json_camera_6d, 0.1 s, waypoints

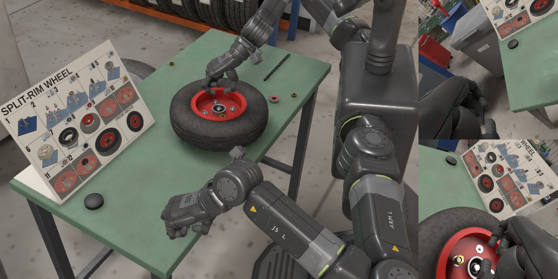R 31 -137 1349, 0 75 66, -100 6 -7, 10, tips 18 29 106, 18 65 108, 7 44 74, -10 40 66, -21 39 60. L -47 194 944, 0 75 66, 97 16 -18, 9, tips 18 -30 106, 18 -65 108, 6 -43 74, -10 -40 66, -22 -39 59. Base. Camera 940, 0 -75 -66
{"right": {"position": [0.031, -0.137, 1.349], "rotation": [0.092, 0.656, -0.749, -0.996, 0.063, -0.068], "gripper": 0.010, "thumb": [0.018, 0.029, 0.106], "index": [0.018, 0.065, 0.108], "middle": [0.007, 0.044, 0.074], "ring": [-0.010, 0.040, 0.066], "little": [-0.021, 0.039, 0.060]}, "left": {"position": [-0.047, 0.194, 0.944], "rotation": [0.243, -0.642, 0.727, 0.970, 0.158, -0.184], "gripper": 0.009, "thumb": [0.018, -0.030, 0.106], "index": [0.018, -0.065, 0.108], "middle": [0.006, -0.043, 0.074], "ring": [-0.010, -0.040, 0.066], "little": [-0.022, -0.039, 0.059]}, "base": [0.000, 0.000, 0.000]}

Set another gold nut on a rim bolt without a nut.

{"right": {"position": [0.005, -0.168, 1.402], "rotation": [-0.134, 0.653, -0.746, -0.991, -0.086, 0.102], "gripper": 0.011, "thumb": [0.018, 0.029, 0.106], "index": [0.017, 0.065, 0.108], "middle": [0.007, 0.044, 0.074], "ring": [-0.010, 0.041, 0.065], "little": [-0.021, 0.040, 0.058]}, "left": {"position": [-0.047, 0.193, 0.945], "rotation": [0.251, -0.642, 0.725, 0.968, 0.164, -0.190], "gripper": 0.010, "thumb": [0.018, -0.030, 0.106], "index": [0.018, -0.064, 0.108], "middle": [0.006, -0.043, 0.074], "ring": [-0.010, -0.040, 0.066], "little": [-0.022, -0.039, 0.059]}, "base": [0.000, 0.000, 0.001]}
